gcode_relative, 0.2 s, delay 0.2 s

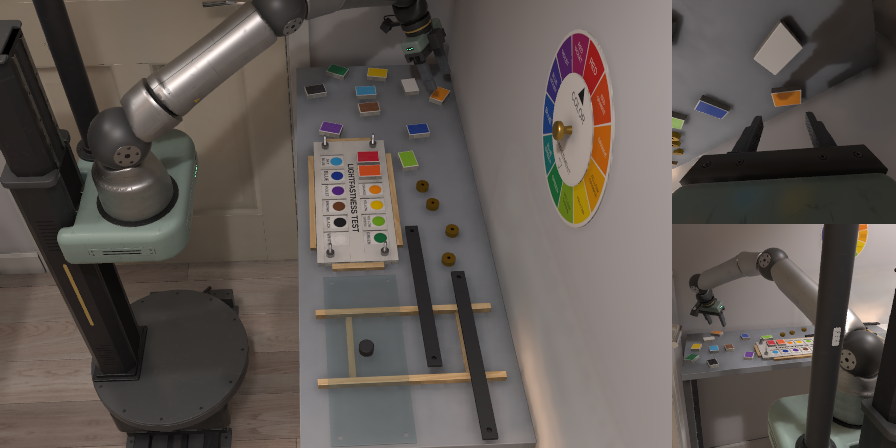R 695 317 65, 41 -27 -87, 56 83 1, 61. Base. Camera 406 -1027 1103, 3 66 -75, 100 -4 0

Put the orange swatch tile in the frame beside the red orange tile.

G91 G1 X-0.1 Y0.1 Z-4.6 A-0.2 B0.2 C0.0 S60.9
